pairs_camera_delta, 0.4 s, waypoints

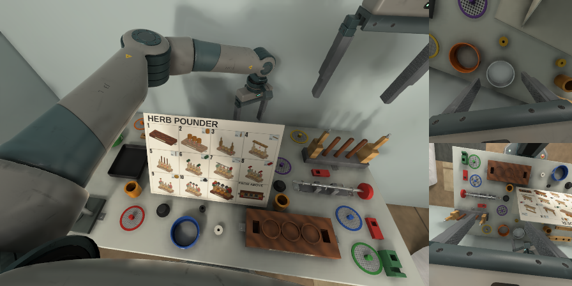R 286 -104 358, 0 61 79, -99 -11 9, 128. L 145 -95 748, 0 61 79, -91 33 -26, 106. Base. Head 8 52. Camera 623, 0 -61 -79

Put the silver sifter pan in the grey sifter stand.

R: position x=+0 y=+0 z=+0 rotation rx=+0.0 ry=+0.1 rz=-0.1 | L: position x=-2 y=+36 z=+55 rotation rx=+0.1 ry=-0.1 rz=-0.2
